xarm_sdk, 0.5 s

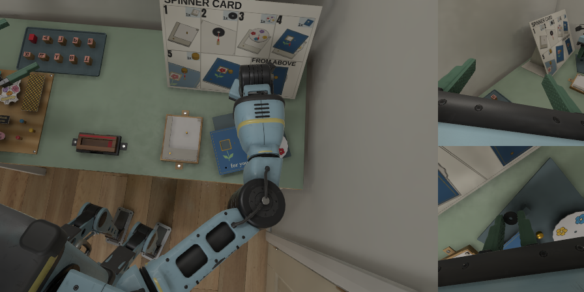R 597 -332 54, 0 -1 -100, -3 -100 1, 22. L 463 235 274, 85 -50 -18, -53 -80 -28, 110. Base. Camera 274 -364 946, 20 8 -98, 36 -93 0
right.set_servo_cartesian([596.7, -332.1, 54.1, 179.4, -0.2, -1.7])
right.set_gripper_position(170)
left.set_servo_cartesian([462.9, 235.1, 273.7, -122.2, -70.5, -89.9])
left.set_gripper_position(850)
base.move(0.0, 0.0, 0.0)

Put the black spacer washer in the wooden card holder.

right.set_servo_cartesian([522.2, -249.7, 57.2, 179.5, -0.3, -1.7])
right.set_gripper_position(148)
left.set_servo_cartesian([462.8, 235.1, 273.6, -122.3, -70.5, -89.8])
base.move(-0.1, 0.0, 0.0)
